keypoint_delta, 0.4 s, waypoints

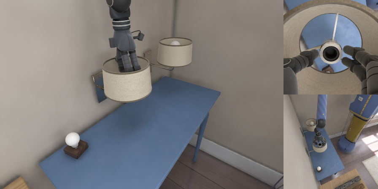R -69 268 560, 1 100 0, 47 -1 -88, 55, tips 0 -40 177, 15 38 178, -15 38 178. Base. Camera 1323, -2 54 84, 100 3 0

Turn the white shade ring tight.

R499500499457500449543499552t500501500 B500500500
